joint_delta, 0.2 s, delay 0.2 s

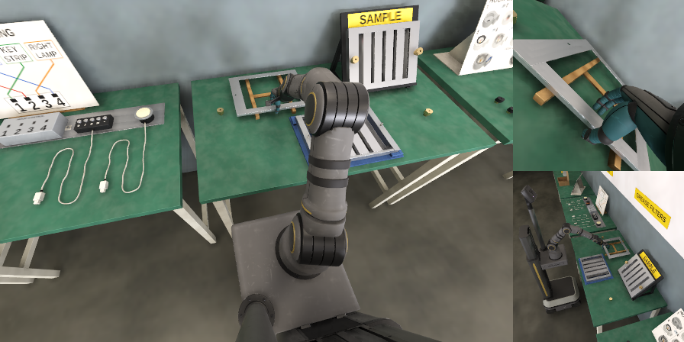R joints 16 35 6 91 17 15 -26, 618 -72 28, 7 0 -100, 100 -1 7, 38, tips 13 14 104, 20 65 105, 5 64 105. Torso joints 467. Base. Camera 5 144 602, 49 -11 -87, -22 -98 0

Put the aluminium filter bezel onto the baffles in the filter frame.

R500502501500500498500491t500505500i500495500m500495500 B500500500
